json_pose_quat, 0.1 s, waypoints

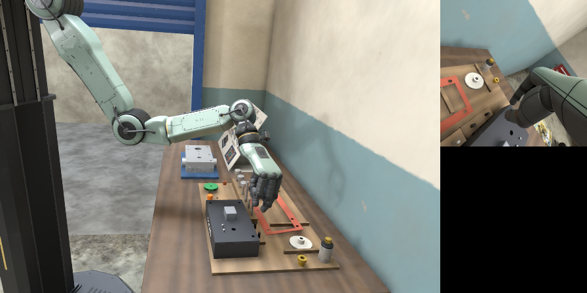R 710 -41 935, -7 -17 -98, 71 -70 7, 5, tips 20 39 149, 21 73 150, 8 53 90, -13 48 80. Base. Camera 748 -782 1343, -20 92 -32, 97 23 7
{"arm": {"position": [0.710, -0.041, 0.935], "rotation": [0.067, 0.920, 0.381, -0.064], "gripper": 0.005, "thumb": [0.020, 0.039, 0.149], "index": [0.021, 0.073, 0.150], "middle": [0.008, 0.053, 0.090], "ring": [-0.013, 0.048, 0.080]}, "base": [0.000, 0.000, 0.000]}

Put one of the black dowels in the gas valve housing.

{"arm": {"position": [0.710, -0.041, 0.933], "rotation": [0.064, 0.919, 0.383, -0.065], "middle": [0.008, 0.052, 0.090]}, "base": [0.000, 0.000, 0.001]}
